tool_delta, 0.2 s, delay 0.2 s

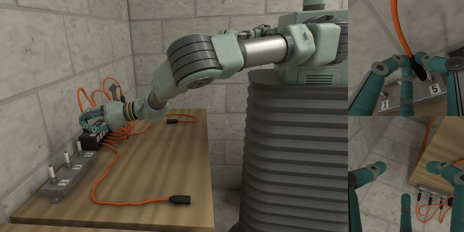R 146 237 1319, -50 84 22, -37 3 -93, 70, tips 0 -43 147, 37 22 147, -37 21 147. L -304 261 706, -98 19 10, 10 -3 99, 6, tips 0 23 144, 4 3 145, -4 0 147. Base. Camera 425, -1 34 94, 100 4 0

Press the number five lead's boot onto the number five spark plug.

R500499501500500500499t500500500i500500501m500500500 L491499540500500501538t500471483i459518455m542521453 B500500500
